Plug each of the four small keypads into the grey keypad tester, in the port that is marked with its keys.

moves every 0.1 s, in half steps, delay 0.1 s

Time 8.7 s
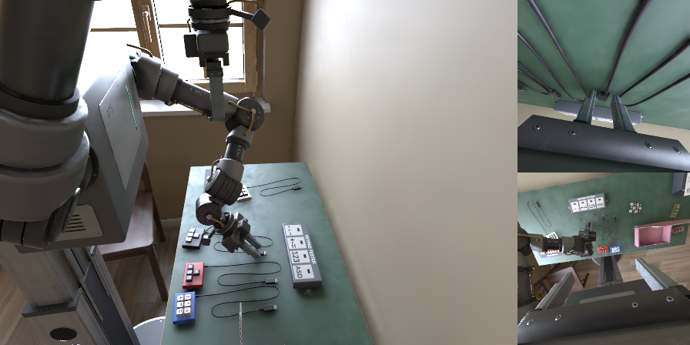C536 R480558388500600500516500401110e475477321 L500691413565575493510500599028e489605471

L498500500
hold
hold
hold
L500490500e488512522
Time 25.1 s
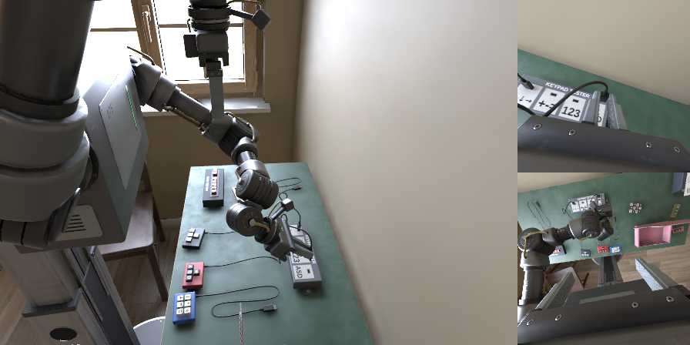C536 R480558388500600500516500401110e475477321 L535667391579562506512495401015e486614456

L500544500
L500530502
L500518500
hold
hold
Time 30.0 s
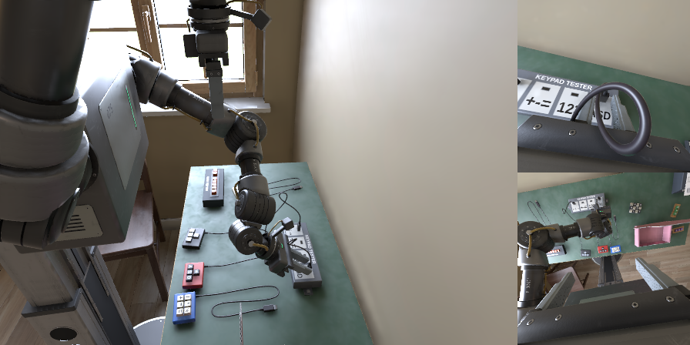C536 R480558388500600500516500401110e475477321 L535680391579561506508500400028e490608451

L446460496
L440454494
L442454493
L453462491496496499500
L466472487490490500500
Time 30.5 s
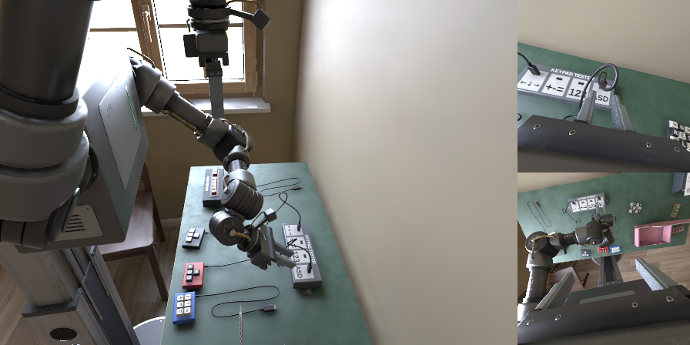C536 R480558388500600500516500401110e475477321 L522671389578562506507500400028e479623456

L481484480476480499500
L489494473461468501500
L492500470443450501500
L490502466427436500500
L487500463414426500500
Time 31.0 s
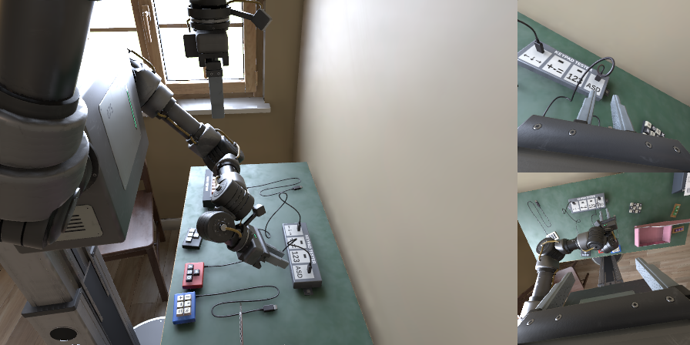C536 R480558388500600500516500401110e475477321 L517667384577564507529475408028e473630453

L483500462411420499500
L477500461410416501500
L473500458410414501500
L473500462414414500500
L470498464415412498500
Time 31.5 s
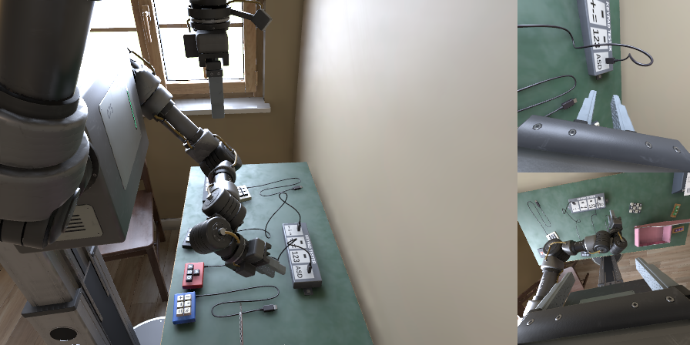C536 R480558388500600500516500401110e475477321 L512667375571570508570430484028e471631447

L472500468415410498500
L473502470417410498500
L478508477419410498500
L481516482423410499500
L489528492429414498500
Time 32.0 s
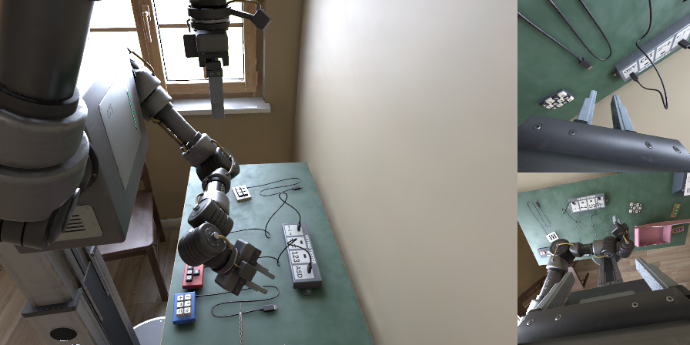C536 R480558388500600500516500401110e475477321 L506667367566575509543453577028e470631440

L494536497439426498500
L498540500455444499500
L498540500467460500500
L500534500482478499500
L500526500492490498500
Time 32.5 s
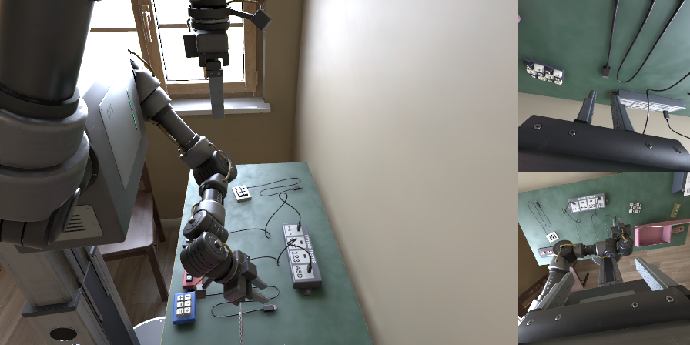C536 R480558388500600500516500401110e475477321 L504676366561579510489497599028e468633438

L500516500
L498508500
hold
hold
L500500500
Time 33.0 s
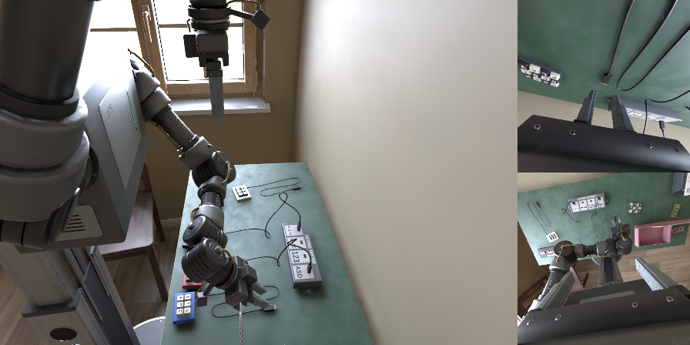C536 R480558388500600500516500401110e475477321 L504680366561579510484500599028e467633438

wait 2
L502504500
L504512501
L507522503
L507530503
L507534503
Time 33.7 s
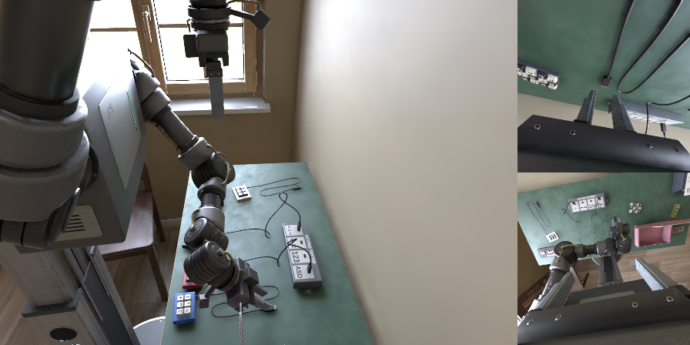C536 R480558388500600500516500401110e475477321 L505683366561579510484500599028e467634438

L506534501
L502532500
L500528500
L498518500
L500508500
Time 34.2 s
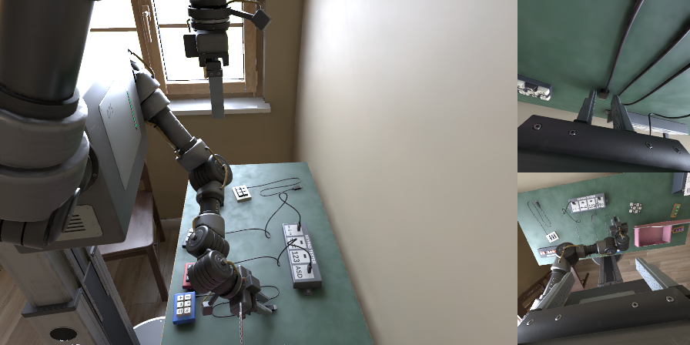C536 R480558388500600500516500401110e475477321 L506691366561579510484500599028e464635437

hold
hold
L500500500500500500472
hold
hold
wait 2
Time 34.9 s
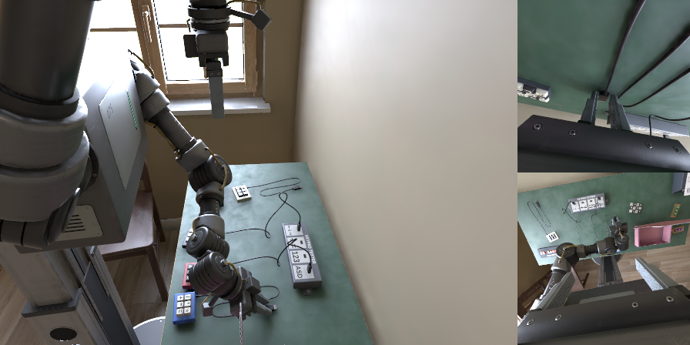C536 R480558388500600500516500401110e475477321 L506691366561579510484500599016e464636437

hold
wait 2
L500488500
L500476502500502500500
L499458506506508501500
L497444516514516501500
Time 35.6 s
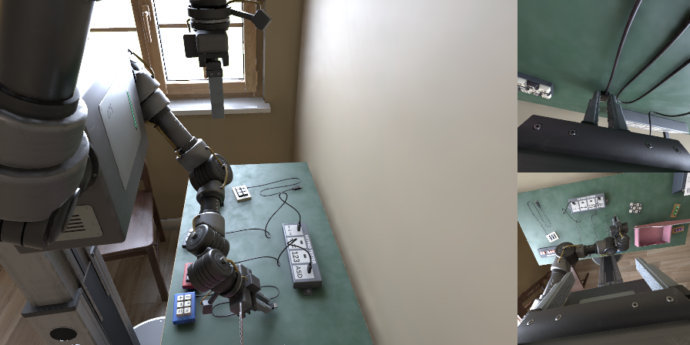C536 R480558388500600500516500401110e475477321 L506688367561579509485500599015e465635437

L495434534526532501500
L494432554538550501500
L492442572555568500500
L493452586567582501500
L493468597577590501500
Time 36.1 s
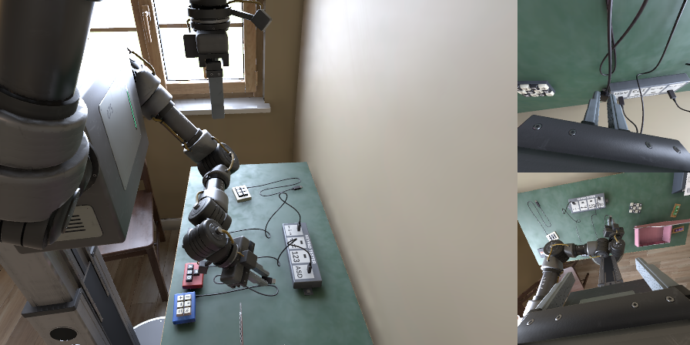C536 R480558388500600500516500401110e475477321 L504673378564576508525469592015e469633449

L497482601581590502500
L503490602584590500500
L513490600586590500500
L527490593586590500500
L539490585587588501500
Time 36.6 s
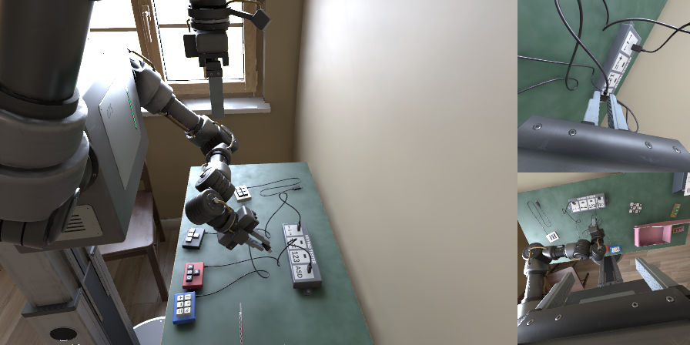C536 R480558388500600500516500401110e475477321 L505669402570571508570429513015e468631473

L549490571589586501500
L559488554590584499500
L565492535590582499500
L568494517588578499500
L564508506580566499500
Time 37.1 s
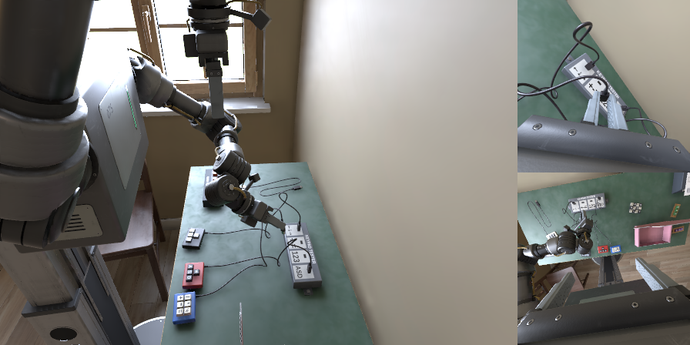C536 R480558388500600500516500401110e475477321 L519666417576565506543458420015e470622487

L559518499565556498500
L549530497547540501500
L539536499530526502500
L522538502516512501500
L512532502
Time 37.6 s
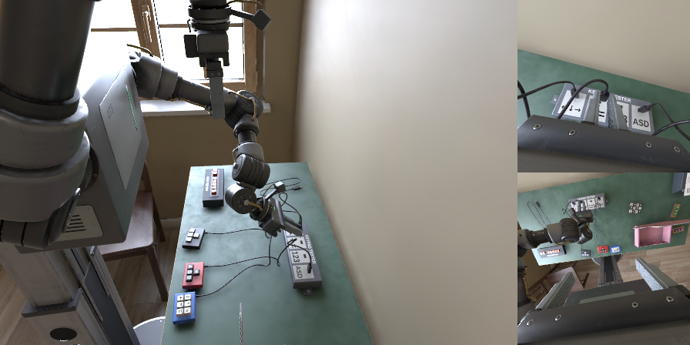C536 R480558388500600500516500401110e475477321 L531672417579562506508499400015e487603479

L504526503
L502516502
L500508500
hold
hold
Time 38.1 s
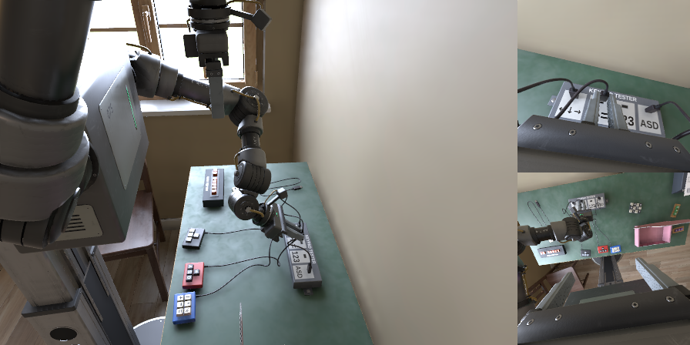C536 R480558388500600500516500401110e475477321 L532677417579562506507500400015e491599474

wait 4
L500502502
L502506502
L502508502
L502508502
L500510502
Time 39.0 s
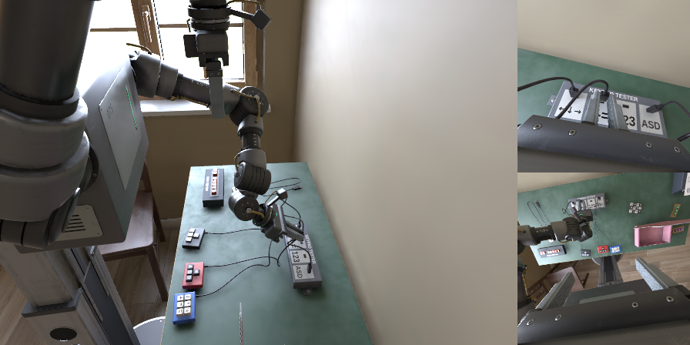C536 R480558388500600500516500401110e475477321 L533678418579562506508500400015e492598473

L500510500
L500510498
L500512500
L500518500
L500520500
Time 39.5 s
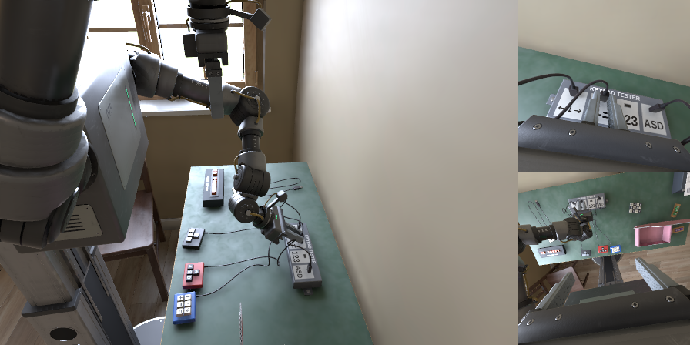C536 R480558388500600500516500401110e475477321 L533680418579561506508500400015e493597471

L500522500
L500524500
hold
hold
hold
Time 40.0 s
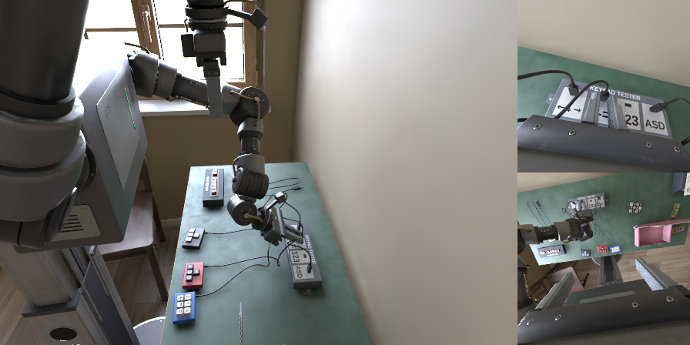C536 R479558388500600500516500401110e475477321 L532681418580559506508500400015e493597469

hold
hold
L500522500
L500528500
L500530500
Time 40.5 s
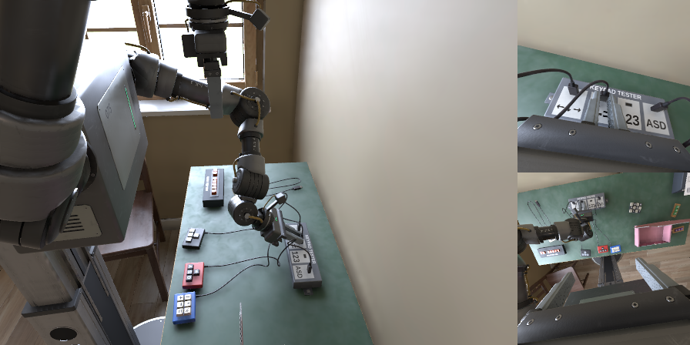C536 R479558388500600500516500401110e475477321 L532681418580560506508500400015e493597469

L500534500
hold
hold
L500518502
L500506502
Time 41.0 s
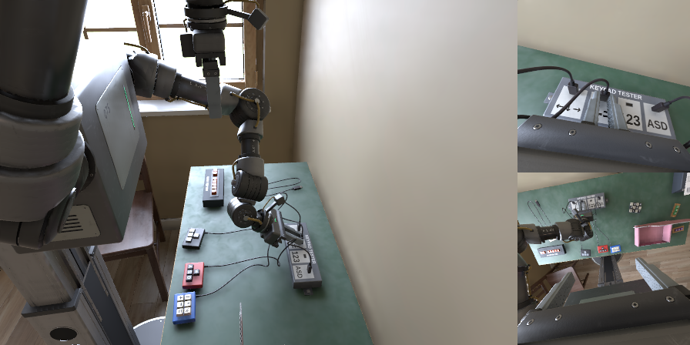C536 R479558388500600500516500401110e475477321 L533682418581558507508500400015e494597468

L500498500
L500492500
L498490500
hold
hold
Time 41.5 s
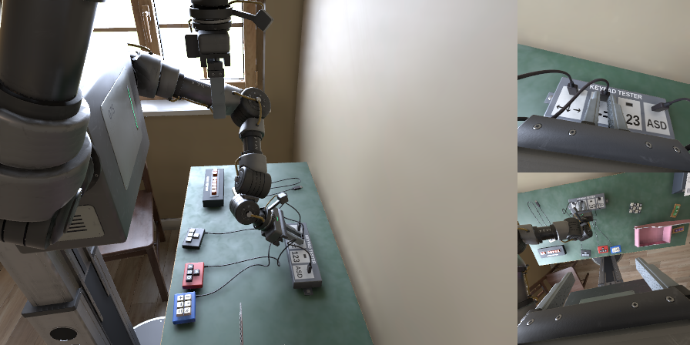C536 R480558388500600500516500401110e475478321 L533682418578562506507500400015e493598471

hold
hold
L498490500500500498513
hold
hold
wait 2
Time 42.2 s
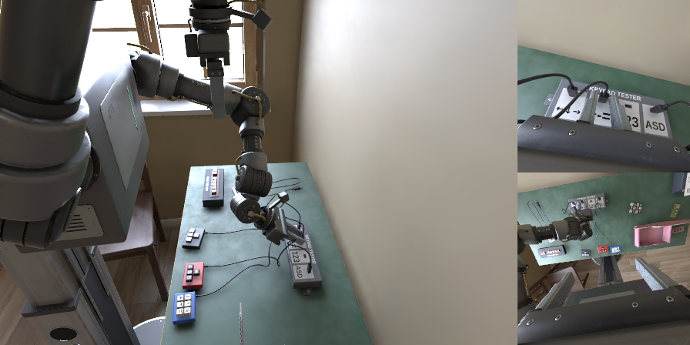C536 R480558388500600500516500401110e475477321 L533680418578562506507500400028e493597472

hold
L500504500
Le505494487
Le509488477
L494494499
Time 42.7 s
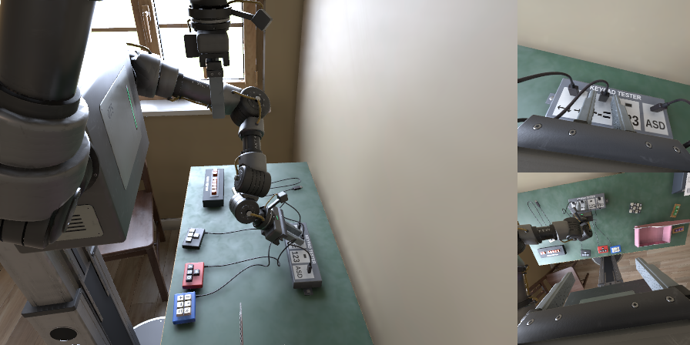C536 R480558388500600500516500401110e475477321 L533681418578562506507500400028e493597471

L484488499
L468472498
L452448495
L448426496498498500500e402618583
L451410501e377630580
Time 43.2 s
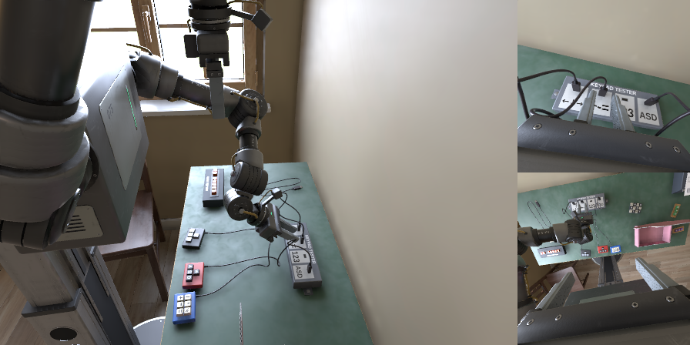C536 R480558388500600500516500401110e475477321 L527675416578562506507500400028e489603475

L457404510496494497500
L468404526484486497500
L483410546472474499500
L503434570453458499500
L515462589439444498500
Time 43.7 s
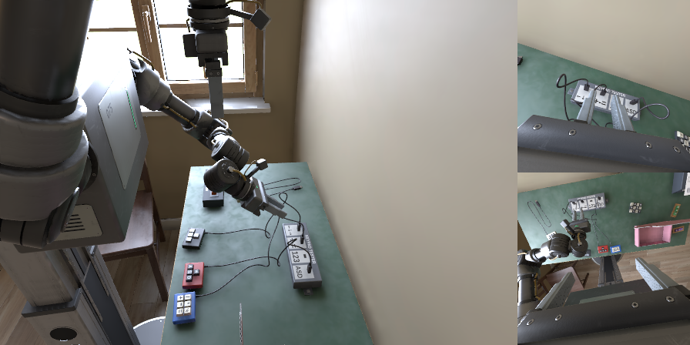C536 R480558388500600500516500401110e475477321 L518653421577563506517490402028e459630489

L526482607425430498500e420520544
L530492618417418498500e404534522
L531496622415414496500e396554482
L535494625418414494500e401570422
L534494629418412492500
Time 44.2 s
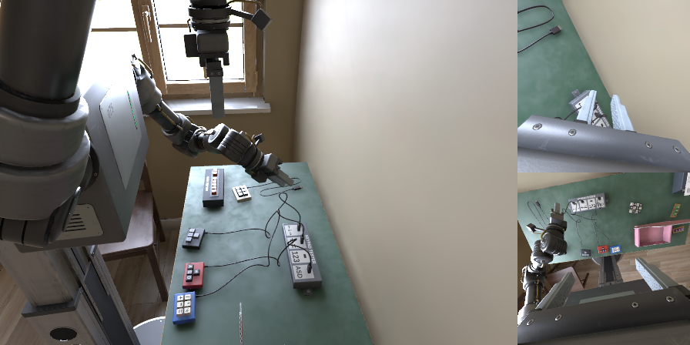C536 R480558388500600500516500401110e475477321 L524648447572568510563440451028e435640493

L533496633418408492500
L532500630420404491500
L531502622420404491500
L527504611423402489500
L523510592423402489500
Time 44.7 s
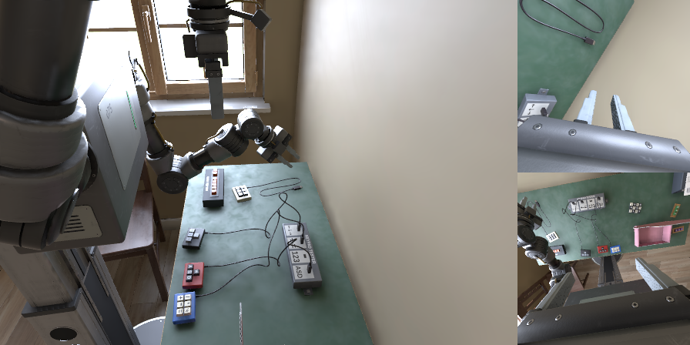C536 R480558388500600500516500401110e475477321 L531648477567573515559436549028e431652459

L517528569429402488500
L512552545431406489500
L506576522441418489500
L503590507453432489500
L500600498467450494500e510500406
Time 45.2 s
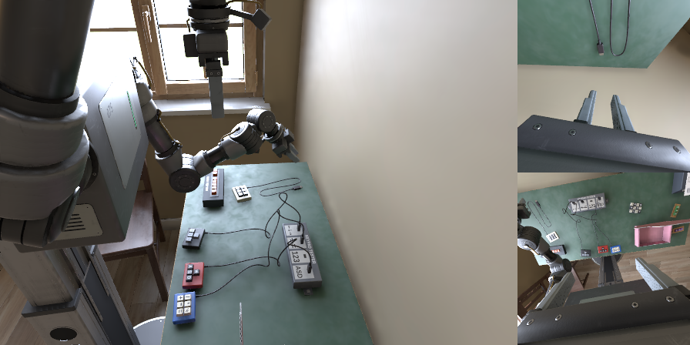C536 R480558388500600500516500401110e475477321 L535657493560577520491482598028e439649458

L498596498480468496500e507496412
L499580496490484498500e497498442
L498558498e486504479
L500532498e486506499
L500512500e488504508
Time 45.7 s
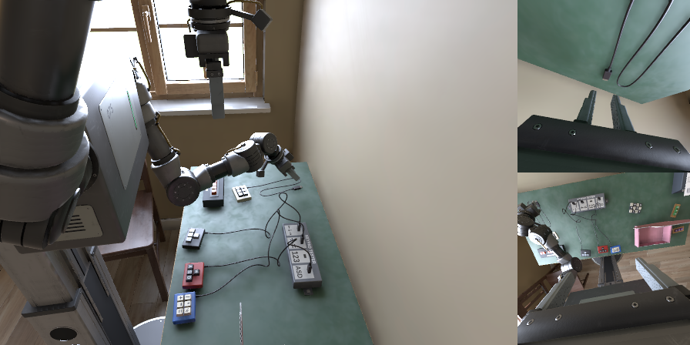C536 R480558388500600500516500401110e475477321 L535678493557579522465500594028e439649442

L500502498e493502507
Le498502502
hold
hold
hold
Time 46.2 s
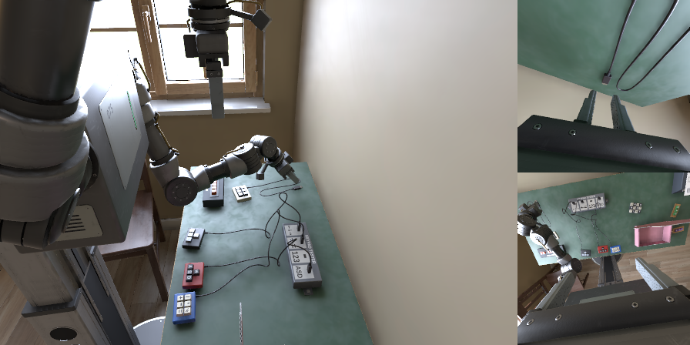C536 R480558388500600500516500401110e475478321 L535680493558579522465500594028e438650443

L502506500
L504512501500502500500
L506522503
L507528503500502500500
L507534503500502500500
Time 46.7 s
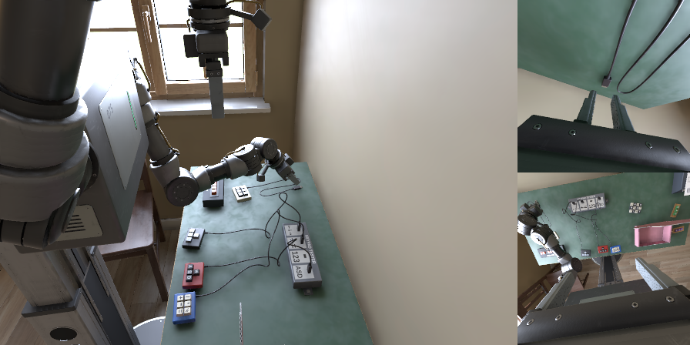C536 R480558388500600500516500401110e475477321 L536683493558579521466500594028e439650442

L506534503e497500504
L502532502e490504510
L498528502e488504512
L498518500e493502505
Le498500502
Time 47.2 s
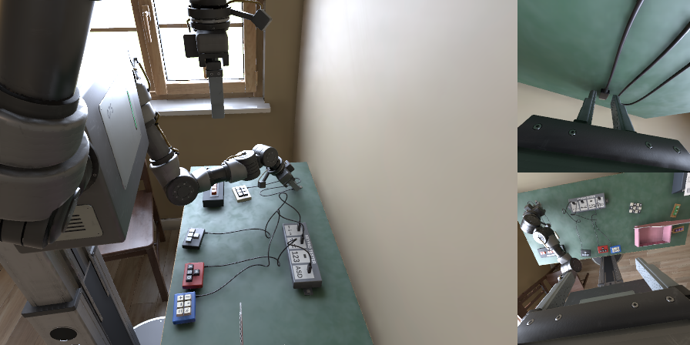C536 R480558388500600500516500401110e475477321 L537691494558579521467500594028e438650443

L500502500
hold
L500500500500500500472
hold
hold
hold
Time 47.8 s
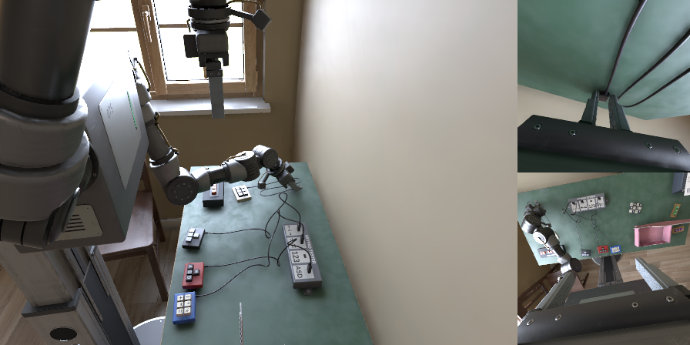C536 R480558388500600500516500401110e475477321 L537691494558579521467500594015e438650443

hold
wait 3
L500488500
L500472500500502500500
L499448496504508501500
L498430489512516502500
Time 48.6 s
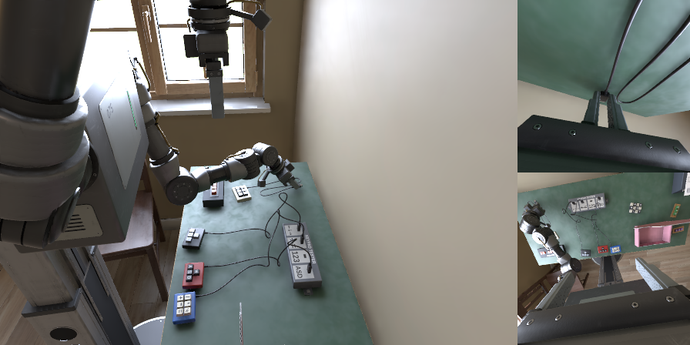C536 R480558388500600500516500401110e475477321 L537688494558579520468500595015e438650443

L496414477524532505500
L495408462535550507500
L494406446549570510500
L493412431559584511500
L494424415569592511500
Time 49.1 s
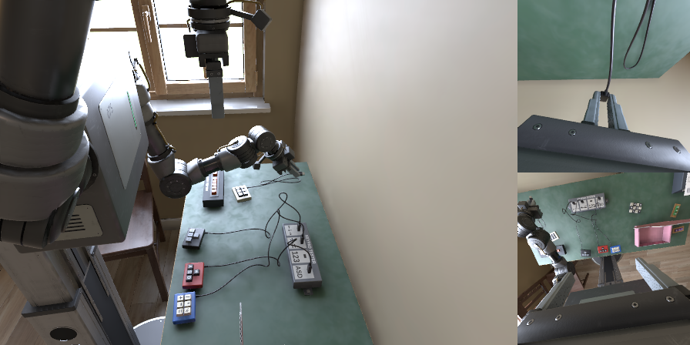C536 R480558388500600500516500401110e475477321 L536666485562577519507471595015e432652455

L496438404573594510500
L499458390577596511500
L503474380578596509500
L503486370580596509500
L502490366582594508500
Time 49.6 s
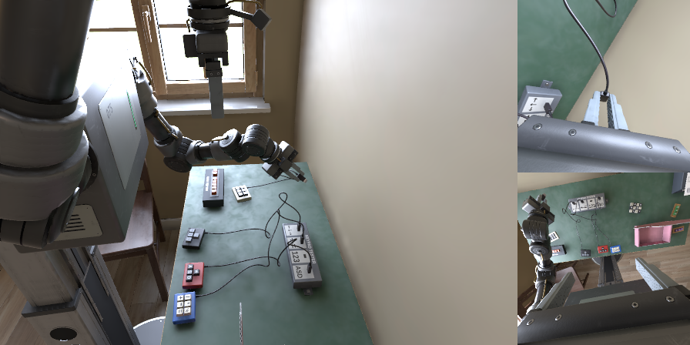C536 R480558388500600500516500401110e475477321 L535655459568571515566431529015e432646482

L500490364584592508500
L500492364586592507500
L500492362586590507500
L500492372587586505500
L499500382581580503500
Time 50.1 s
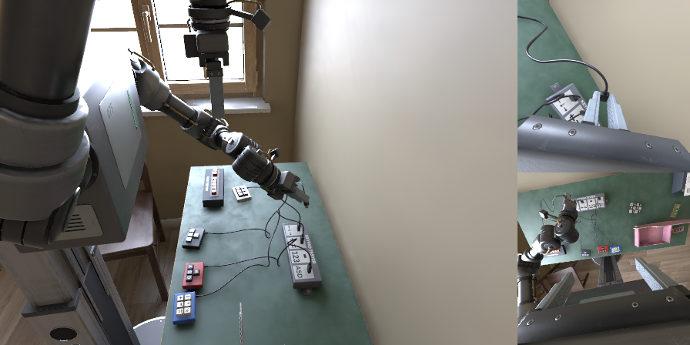C536 R480558388500600500516500401110e475477321 L535652427574566510553451431015e459629491

L496514395573570502500
L496532416557554499500
L496548436543538500500
L499562463524522501500
L498570481512512502500
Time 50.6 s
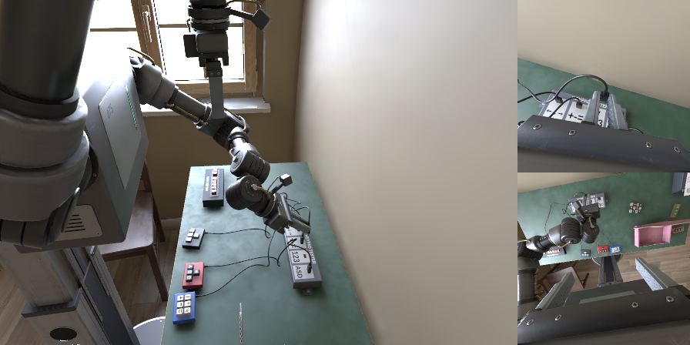C536 R480558388500600500516500401110e475477321 L534659405578562507511497401015e477620476

L499568496
L498564500
L500552500
L500540502
L500522500500500500500
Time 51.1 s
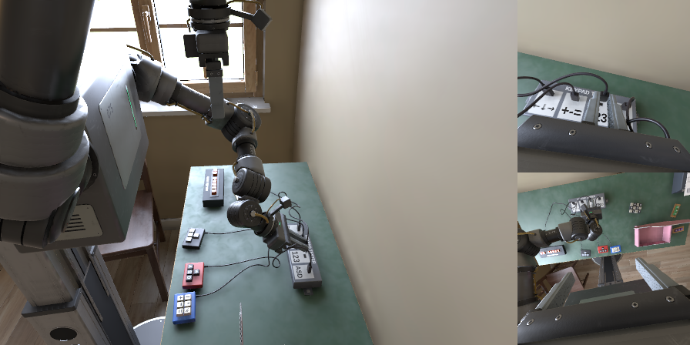C536 R480558388500600500516500401110e475477321 L534675404578562506508500400015e486610470

L498510500
hold
hold
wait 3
L502504502
L502508502
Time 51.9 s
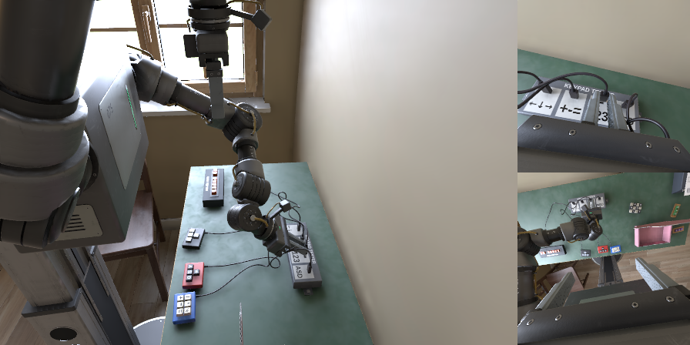C536 R480558388500600500516500401110e475477321 L534677404578562506508500400015e487610469

L502510502
L502510502
L500510500
L500508500
L500510500
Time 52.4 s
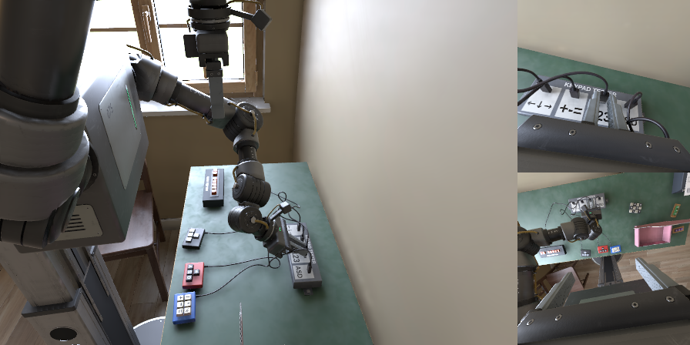C536 R480558388500600500516500401110e475477321 L534679404578562506508500400015e488609468

L500514500
L500520500
L500524500
L500524500
L500526500
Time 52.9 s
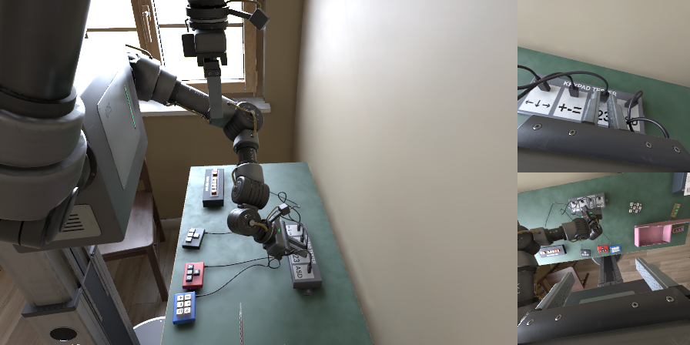C536 R479558388500600500516500401110e475477321 L534680404580560506508500400015e489608466

hold
hold
hold
hold
hold
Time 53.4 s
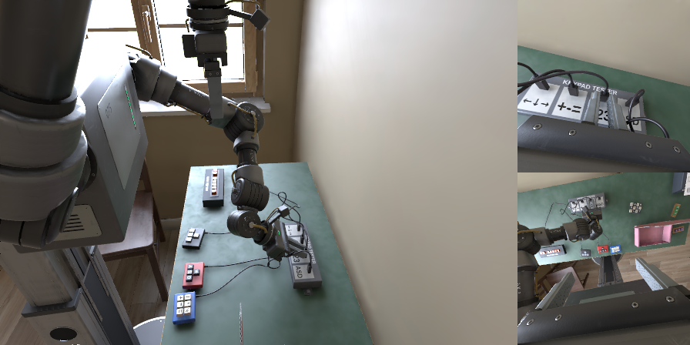C536 R479558388500600500516500401110e475477321 L534681404580560506508500400015e489608466

L500522502
L500528502
L500532502
L502536502
hold
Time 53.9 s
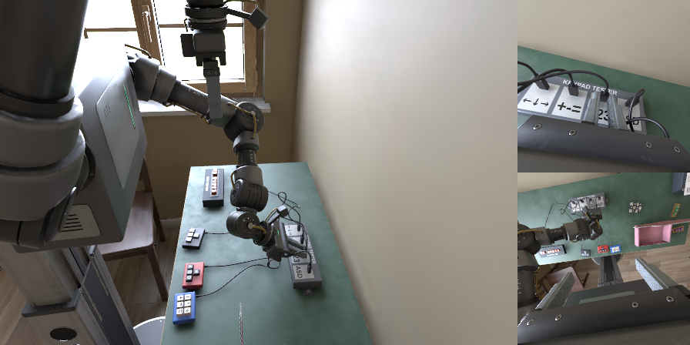C536 R479558388500600500516500401110e475477321 L534681404581559507508500400015e489607465

L502530502
L502518502
L502506502
L502498502
L500492502
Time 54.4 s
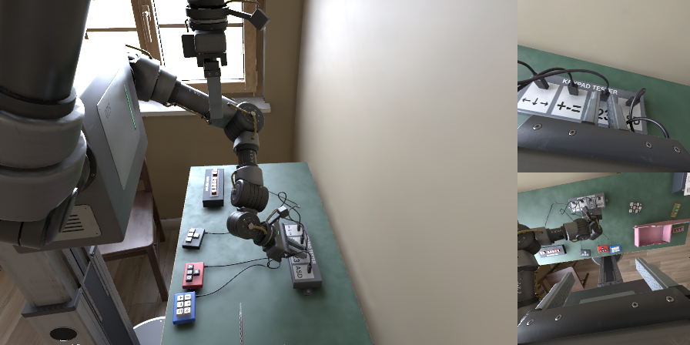C536 R479558388500600500516500401110e475477321 L534682404580560506508500400015e489608465

L500492502
hold
hold
hold
hold
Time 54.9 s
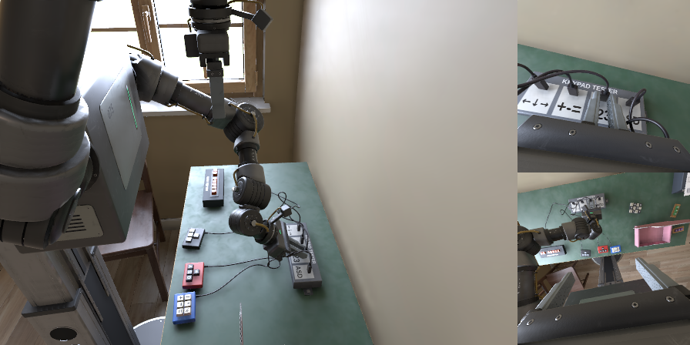C536 R480558388500600500516500401110e475477321 L534682404578563506507500400015e488609467

L500492502500498498513
hold
hold
hold
L498500500
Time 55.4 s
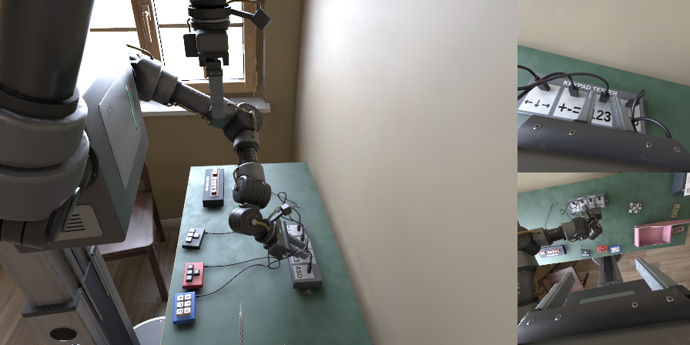C536 R480558388500600500516500401110e475477321 L534681405578562506508500400028e488609467

hold
L498498498
L490494498
L480484498
L468474498
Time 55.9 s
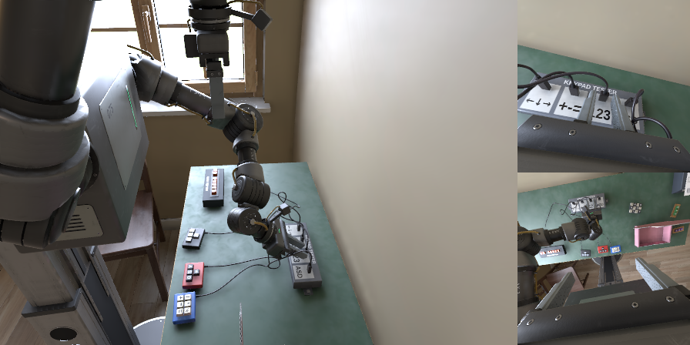C536 R480558388500600500516500401110e475477321 L533680404578562506508500400028e487609468

L458458496
L452440497
L450422496
L448408496500500498500e442562523
L450406496e445556512
